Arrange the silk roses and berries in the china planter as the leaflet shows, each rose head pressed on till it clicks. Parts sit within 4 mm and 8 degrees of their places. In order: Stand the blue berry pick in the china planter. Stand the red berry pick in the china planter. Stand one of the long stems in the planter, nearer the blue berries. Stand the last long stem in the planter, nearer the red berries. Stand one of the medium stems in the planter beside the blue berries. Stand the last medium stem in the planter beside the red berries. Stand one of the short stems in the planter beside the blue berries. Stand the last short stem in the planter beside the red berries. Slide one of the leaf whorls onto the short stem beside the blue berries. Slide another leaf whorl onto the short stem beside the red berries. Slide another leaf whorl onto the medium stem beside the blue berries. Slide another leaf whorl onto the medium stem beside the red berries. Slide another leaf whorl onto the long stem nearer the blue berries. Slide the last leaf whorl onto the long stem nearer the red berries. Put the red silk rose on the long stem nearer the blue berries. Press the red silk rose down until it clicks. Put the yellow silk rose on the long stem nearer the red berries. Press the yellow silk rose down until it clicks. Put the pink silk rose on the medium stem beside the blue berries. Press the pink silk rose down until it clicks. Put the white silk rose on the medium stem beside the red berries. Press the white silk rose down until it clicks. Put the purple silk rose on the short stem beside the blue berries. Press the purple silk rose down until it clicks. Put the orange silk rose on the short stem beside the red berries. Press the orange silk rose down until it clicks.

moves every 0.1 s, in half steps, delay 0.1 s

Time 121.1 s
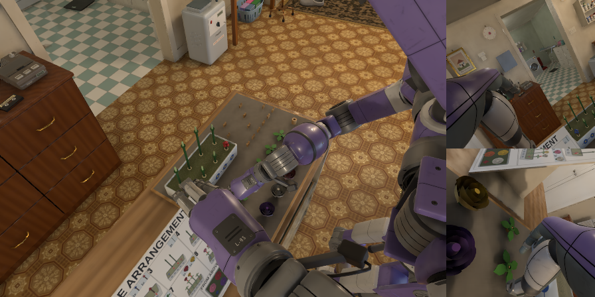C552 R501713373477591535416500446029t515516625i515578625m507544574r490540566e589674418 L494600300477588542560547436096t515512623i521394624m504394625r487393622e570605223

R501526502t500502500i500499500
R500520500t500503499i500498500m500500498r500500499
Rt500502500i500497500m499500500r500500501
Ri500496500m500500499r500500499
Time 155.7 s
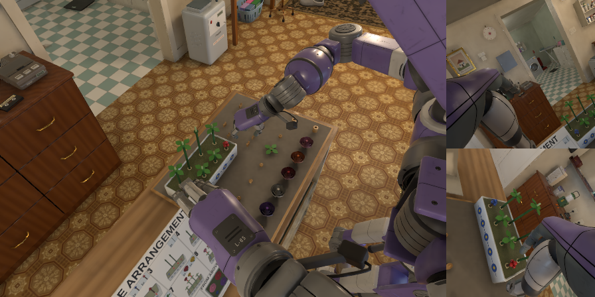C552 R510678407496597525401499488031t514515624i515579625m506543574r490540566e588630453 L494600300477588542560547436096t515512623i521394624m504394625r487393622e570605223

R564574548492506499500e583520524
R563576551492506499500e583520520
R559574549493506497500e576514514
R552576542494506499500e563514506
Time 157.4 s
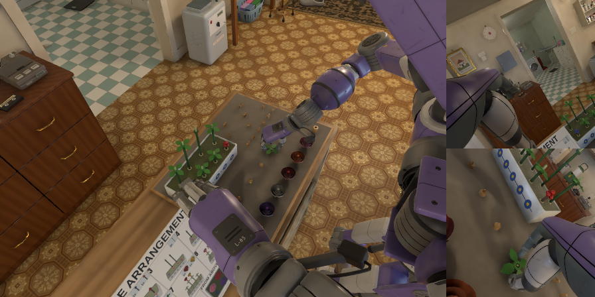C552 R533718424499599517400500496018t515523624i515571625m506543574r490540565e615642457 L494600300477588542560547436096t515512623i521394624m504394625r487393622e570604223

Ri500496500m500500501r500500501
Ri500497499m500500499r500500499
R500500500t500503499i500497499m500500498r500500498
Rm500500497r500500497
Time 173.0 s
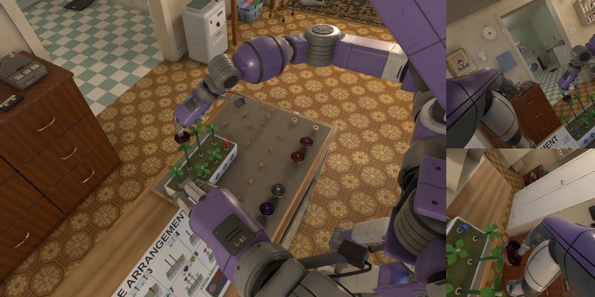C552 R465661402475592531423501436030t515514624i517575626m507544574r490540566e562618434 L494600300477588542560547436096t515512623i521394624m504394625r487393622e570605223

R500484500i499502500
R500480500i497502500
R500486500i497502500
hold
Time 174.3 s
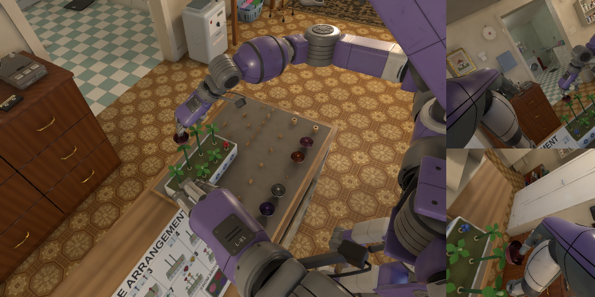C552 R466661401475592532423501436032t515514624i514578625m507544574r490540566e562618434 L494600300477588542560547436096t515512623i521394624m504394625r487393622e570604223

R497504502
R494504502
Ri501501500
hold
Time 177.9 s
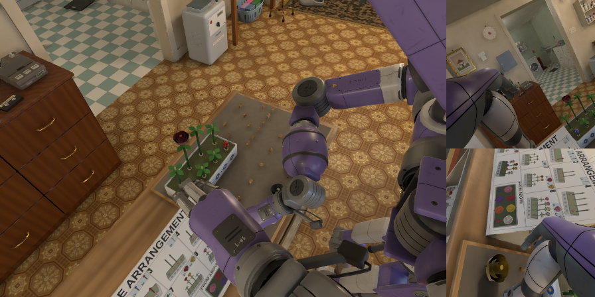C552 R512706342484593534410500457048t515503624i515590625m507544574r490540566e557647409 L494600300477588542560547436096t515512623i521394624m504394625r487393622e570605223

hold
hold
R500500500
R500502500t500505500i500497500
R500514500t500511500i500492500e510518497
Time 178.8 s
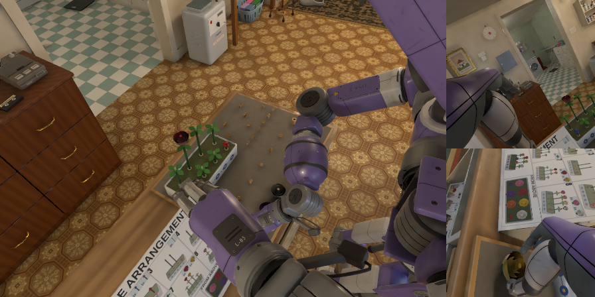C552 R512713342484593534410500457028t515518624i515577625m507544574r490540566e560653409 L494600300477588542560547436096t515512623i521394624m504394625r487393622e570605223

Rt501498500i501500500m500500499
Rt501497500m500500498r500500499
Rr500500498
Rt500503500i500496500m500500498
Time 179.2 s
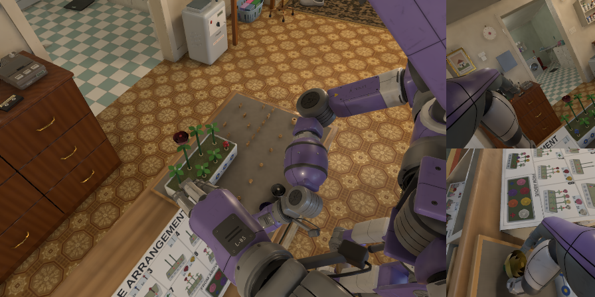C552 R513714342484593534410500456028t515517624i515576625m507544573r490540565e561654408 L494600300477588542560547436096t515512623i521394624m504394625r487393622e570605223

hold
Rt500502500i500498500m500500502r500500502
R500496500t500502500i500498500r500500502
R500482500m500500501r500500501
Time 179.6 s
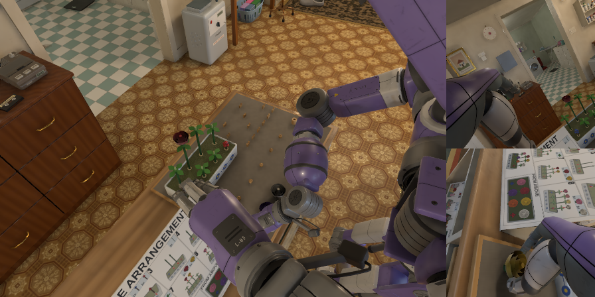C552 R513714342484593534410500456026t515518624i515574626m507544573r490540565e561654408 L494600300477588542560547436096t515512623i521394624m504394625r487393622e570605223

R498464501t500503500i500497500m500500499r500500499
R493440510m500500498r500500498
R486422522500502500500i500497499
R474422543e488450538
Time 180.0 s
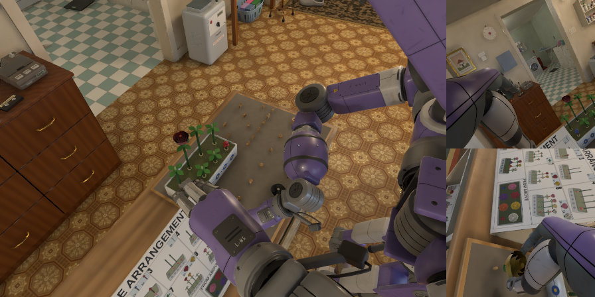C552 R511702344483593534410500457025t515518625i515574626m507544572r490540564e559649412 L494600300477588542560547436096t515512623i521394624m504394625r487393622e570605223

R462428561500504500500
R453434572
R452438574499504498500
R453436575
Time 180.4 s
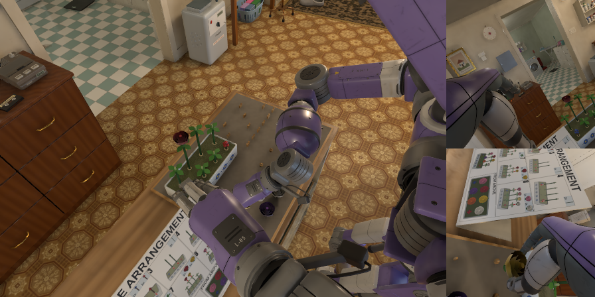C552 R503689356484593534409499459025t515518625i515573625m507544572r490540564e559641420 L494600300477588542560547436096t515512623i521394624m504394625r487393622e570605223

R454438574500504500500e508450543
R453436575
R453438572500504500500
R451436576
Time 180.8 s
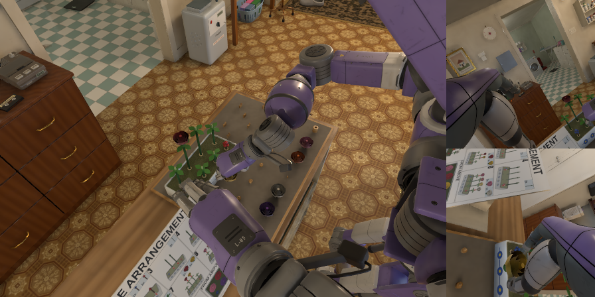C552 R494676372485593534408500461025t515519625i515573625m507544572r490540564e561631429 L494600300477588542560547436096t515512623i521394624m504394625r487393622e570605223

R451436576500504500500
R453442575500504500500
R450444577500504500500
R446454583500504500500e506466513
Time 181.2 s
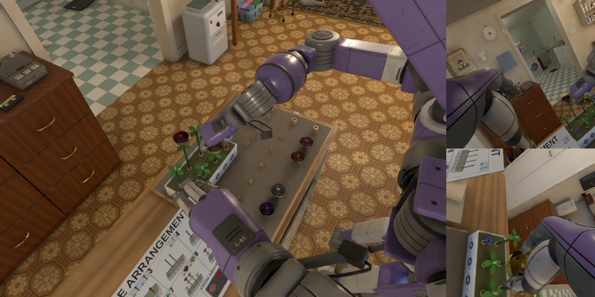C552 R484663388487593534407500463025t515519625i515573625m507544572r490540564e563623435 L494600300477588542560547436096t515512623i521394624m504394625r487393622e570605223

R444462584
R445474578500504500500
R447482574
R461502552
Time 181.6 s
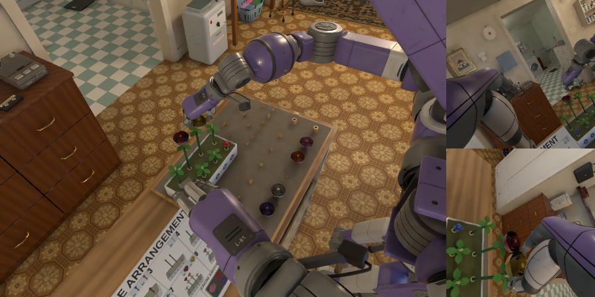C552 R472656405488593534406501466024t515519625i515573625m507544572r490540564e564617436 L494600300477588542560547436096t515512623i521394624m504394625r487393622e570604223

R475516535
R489522515
R496518505m500500499
R500516500501502502500
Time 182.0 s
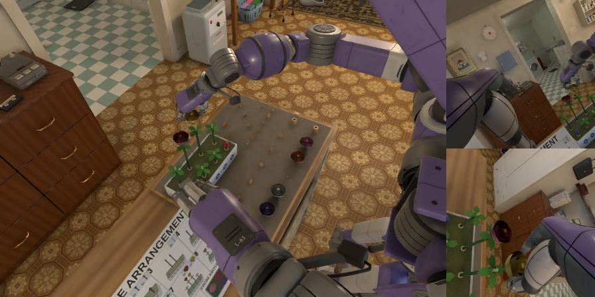C552 R467659412488593534406500466024t515519625i515573625m507544572r490540564e563619435 L494600300477588542560547436096t515512623i521394624m504394625r487393622e570604223

R502510499
hold
hold
R502508499500500497500
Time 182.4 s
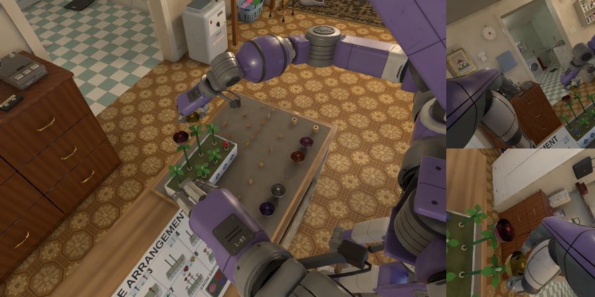C552 R467660412488593535406500467024t515519625i515573625m507544571r490540564e563620435 L494600300477588542560547436096t515512623i521394624m504394625r487393622e570604223

R503514498501500494500
R502514499
R500508500500500497500
R500508500
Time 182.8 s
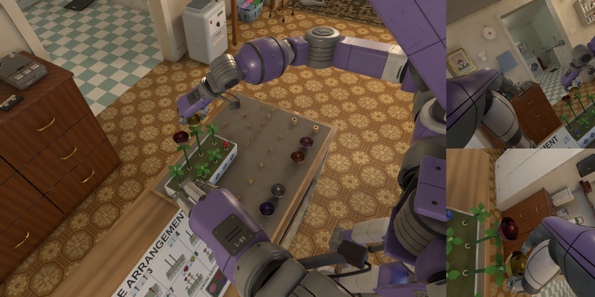C552 R468663411490593535406502467024t515519625i515573625m507544571r490540564e562620435 L494600300477588542560547436096t515512623i521394624m504394625r487393622e570604223

R502510499
R500514500
R500514500
hold
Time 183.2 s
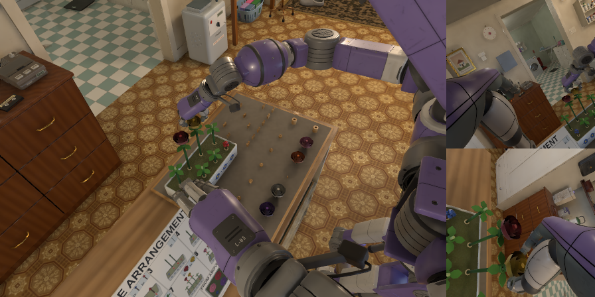C552 R468665411491593535406503467024t515519625i515573625m507544571r490540564e562621434 L494600300477588542560547436096t515512623i521394624m504394625r487393622e570604223

R500502500
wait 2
Rt500501500i500499500
R500498500t500499500i500501500
hold
Rt500498500i500502500
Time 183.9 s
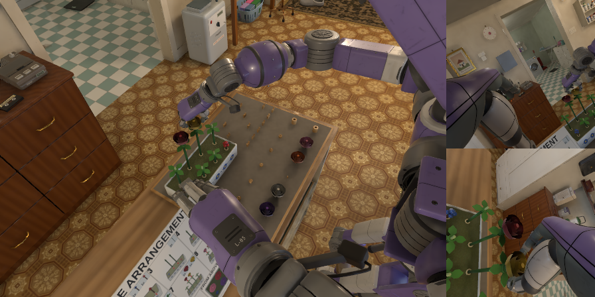C552 R468665411491593535406503467025t515519625i515573625m507544571r490540564e562622434 L494600300477588542560547436096t515512623i521394624m504394625r487393622e570604223

Rt500497500i500502500
R500496500t500497500i500503500
R503482500t500497500i500503500m500500501
R510466503m500500502r500500501e505478511
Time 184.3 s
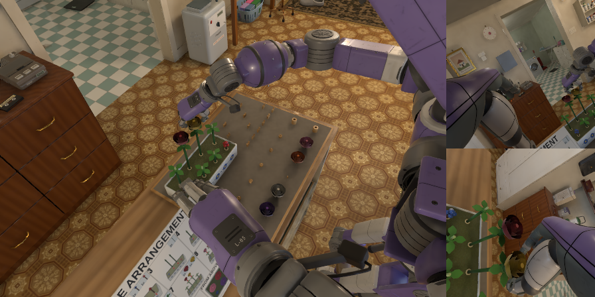C552 R468665411491593535406503467029t515516625i515576625m507544571r490540564e562621435 L494600300477588542560547436096t515512623i521394624m504394625r487393622e570605223

R527466510t500499500i500502500r500500502e519478526
R543480516m500500502e531488537
R536498513
R520512508r500500501
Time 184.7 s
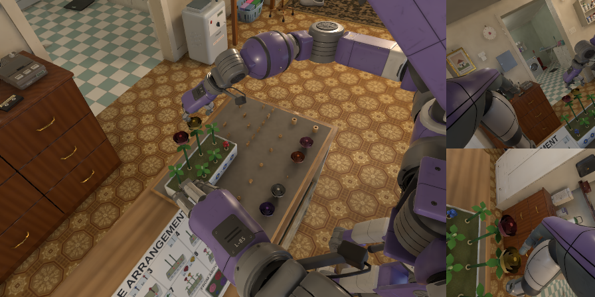C552 R474659414490593535406503467031t515514625i515578625m507544573r490540565e567618441 L494600300477588542560547436096t515512623i521394624m504394625r487393622e570605223

R507518503
R503516500
R504518502
R505522504
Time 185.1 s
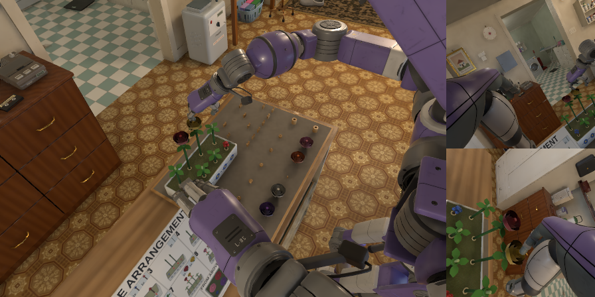C552 R476661414490593535406502467032t515514625i514578625m507544574r490540566e568619441 L494600300477588542560547436096t515512623i521394624m504394625r487393622e570605223

R503526505
R502530503i502500501
hold
Ri503499502
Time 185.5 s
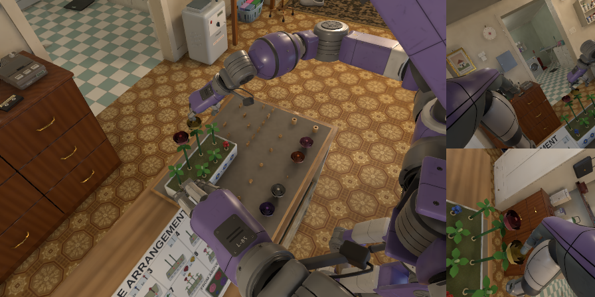C552 R476662414487593535406500466032t515514625i513580625m507544574r490540566e569620442 L494600300477588542560547436096t515512623i521394624m504394625r487393622e570605223

R502520503
R500512503i504497501
R498508504
R498504501i504496501
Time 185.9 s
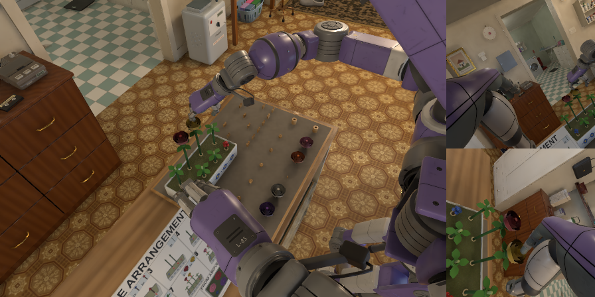C552 R476661414488593535406500466033t515514625i514581626m507544574r490540566e569620442 L494600300477588542560547436096t515512623i521394624m504394625r487393622e570605223

R498502501
R497500500i502498500
R499498498
R500494500
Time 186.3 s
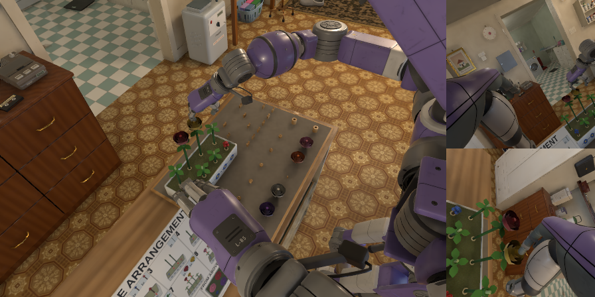C552 R476661414490593535406502467031t515514625i517577626m507544574r490540566e568619441 L494600300477588542560547436096t515512623i521394624m504394625r487393622e570605223

R500484500
R500478500i498502500
R499486498
R500496500
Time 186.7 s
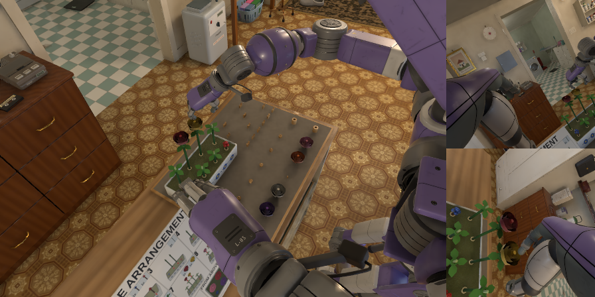C552 R476657414490593535406503467031t515514625i517577626m507544574r490540566e568618441 L494600300477588542560547436096t515512623i521394624m504394625r487393622e570605223

R500500500
hold
hold
hold
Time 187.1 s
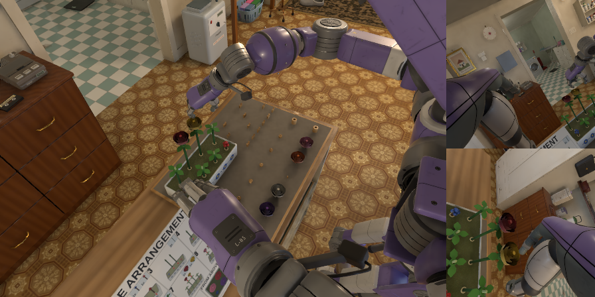C552 R476657414490593535406503467032t515514625i515578626m507544574r490540566e568618441 L494600300477588542560547436096t515512623i521394624m504394625r487393622e570605223

hold
hold
R521490502500492500500t500497500i499504500
R544480503500484500500t500491500i499510500
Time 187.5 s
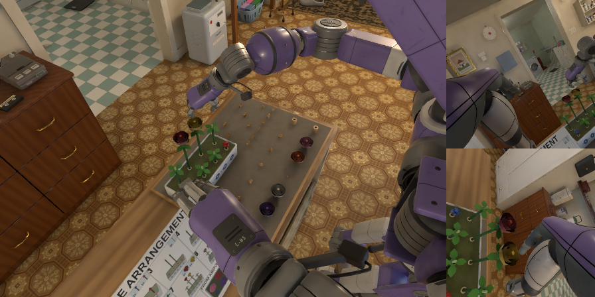C552 R477656414490593535406503465032t515514625i515579626m507544574r490540566e569617442 L494600300477588542560547436096t515512623i521394624m504394625r487393622e570605223

R572482505500476500500t501490500i500511500
R591494507500468500500t500492500e578498558
R602500509498464501500e594500561
R605506509497462500500
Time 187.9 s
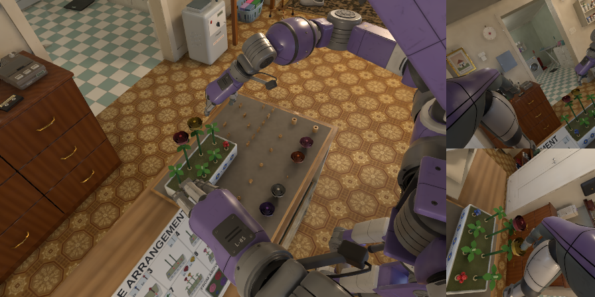C552 R492654415483593533414502449047t515505625i515589626m507544574r490540566e579617450 L494600300477588542560547436096t515512623i521394624m504394625r487393622e570605223

R605518509499462498500
R600528510499464498500
R590536512499464498500
R582542513497462500500
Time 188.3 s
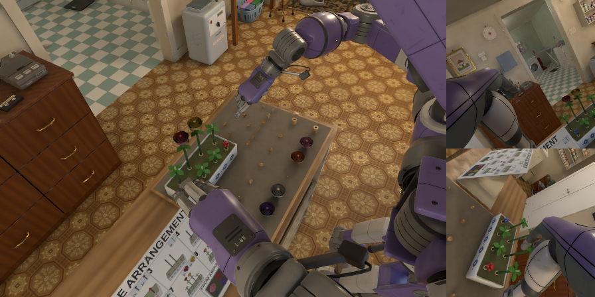C552 R513658417474593527431502428048t515503625i515590626m507544574r490540566e600619460 L494600300477588542560547436096t515512623i521394624m504394625r487393622e570605223

R578550513497462500500
R576556514499464498500
R578560516499464498500
R578562516499464498500
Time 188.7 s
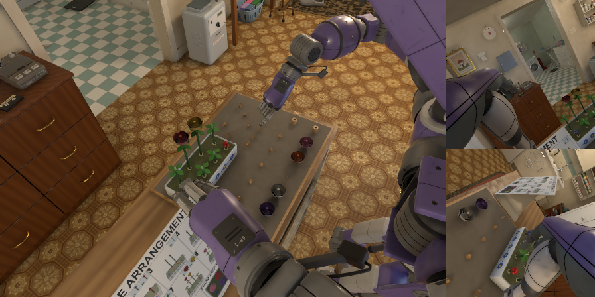C552 R529668419468593518453501412048t515503625i515590626m507544574r490540566e618622463 L494600300477588542560547436096t515512623i521394624m504394625r487393622e570605223

R579566518500462500500
R578564516498462501500
R579566518500462500500
R576564517500464500500
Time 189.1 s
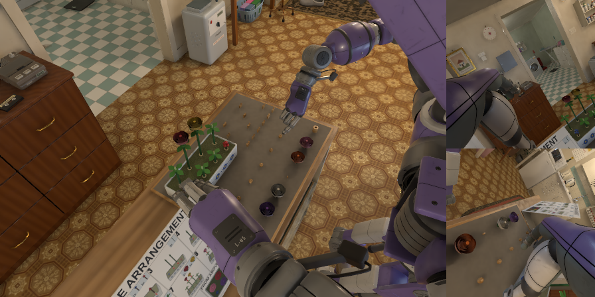C552 R545682422464593508479500402048t515503625i515590626m507544574r490540566e633623462 L494600300477588542560547436096t515512623i521394624m504394625r487393622e570605223

R579566518500462500500
R575564516500464500500
R564568514500468500500
R547568511500476500500
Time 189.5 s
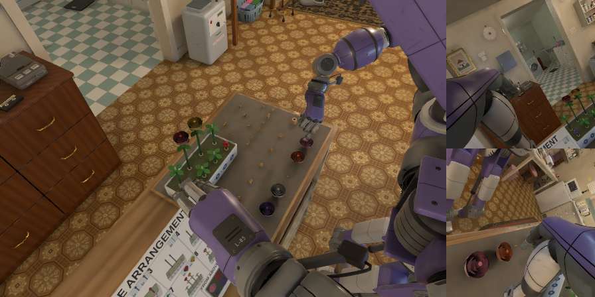C552 R561695425463593498505500400048t515503625i515590626m507544574r490540566e642623461 L494600300477588542560547436096t515512623i521394624m504394625r487393622e570605223

R527564508500486500500
R511550502e488512501
R504530499
R501510502502500499500
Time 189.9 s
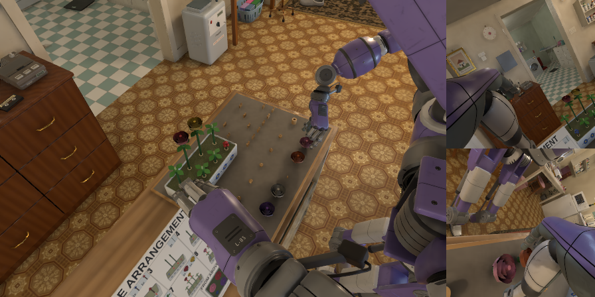C552 R567708426463593495513500401048t515503625i515590626m507544574r490540566e641626460 L494600300477588542560547436096t515512623i521394624m504394625r487393622e570605223

hold
hold
R497514500t501501500i500499500
R496530498t501507500i500494500
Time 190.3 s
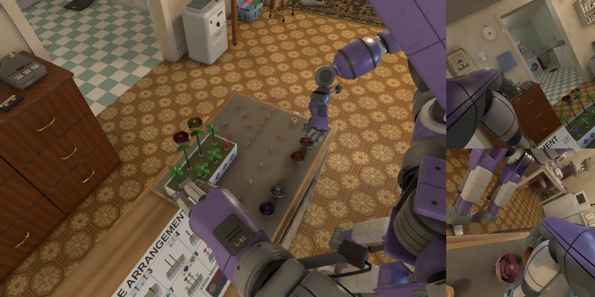C552 R567709426463593495513500401048t515504625i515590626m507544574r490540566e640627460 L494600300477588542560547436096t515512623i521394624m504394625r487393622e570605223

R499532498t501510500i500490500
R500522500t500510500i500490500
Rt500510500i500490500
R500504500t500509500i500489500
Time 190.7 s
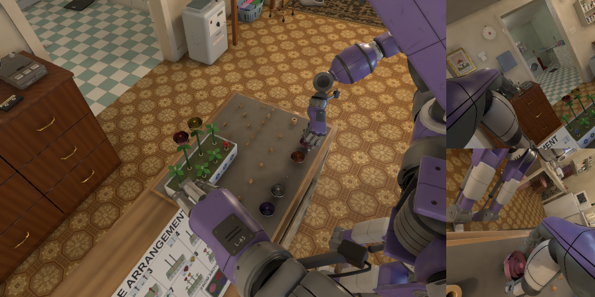C552 R566714426463593495514500401032t515514625i515579626m507544574r490540566e638629460 L494600300477588542560547436096t515512623i521394624m504394625r487393622e570605223

Rt500509500i500494500
Rt500507500i500494500
Rt500499499i500497499r500500499
Rm500500499r500500498
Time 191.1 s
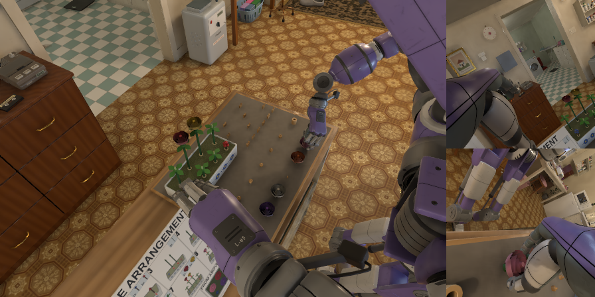C552 R566714426463593495513500401025t515519625i515574626m507544574r490540566e638629460 L494600300477588542560547436096t515512623i521394624m504394625r487393622e570605223

Rm500500498
hold
Rt500502500i500497500r500500499
R500496500
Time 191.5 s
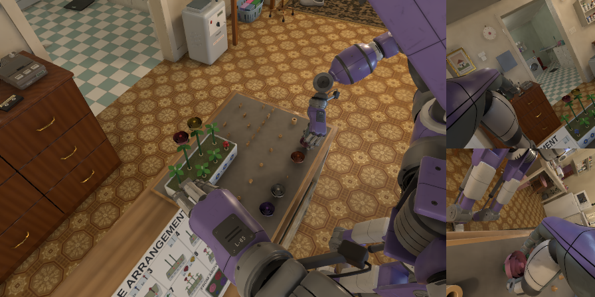C552 R566714426463593495513500401026t515516624i515572625m507544572r490540564e638629460 L494600300477588542560547436096t515512623i521394624m504394625r487393622e570605223

R500480500
R497460500t500502500
R483440493500504500500
R464428484500510500500
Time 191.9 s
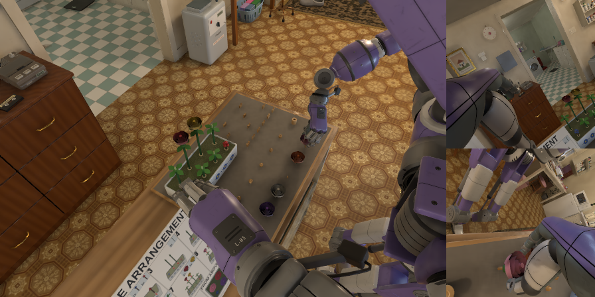C552 R566709426463593495513500401026t515517624i515572626m507544572r490540564e640627460 L494600300477588542560547436096t515512623i521394624m504394625r487393622e570605223

R438434471500520500500
R415450460499528498500
R403460456499530498500e431512507
R400462456500530500500
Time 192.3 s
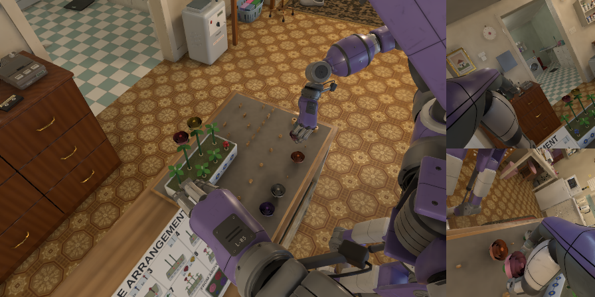C552 R552696420464593501497500400025t515517624i515572626m507544572r490540564e635627461 L494600300477588542560547436096t515512623i521394624m504394625r487393622e570605223

R399460454500530503500
R402462455498530501500
R403462456500530500500t500503500i500497500
R400462453500532500500
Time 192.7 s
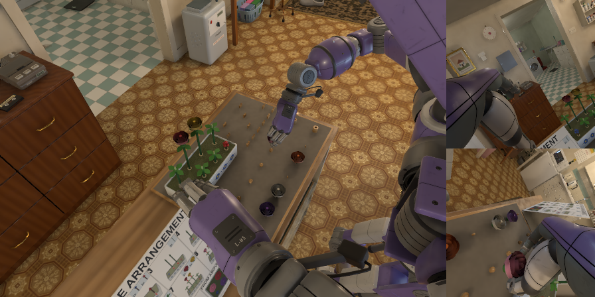C552 R530688411465593509476500403025t515517624i515571626m507544572r490540564e618629462 L494600300477588542560547436096t515512623i521394624m504394625r487393622e570604223

R400462453500532500500
R399462454500530500500e403496473
R400462456501530502500e401492467
R404464458501530502500e405494459
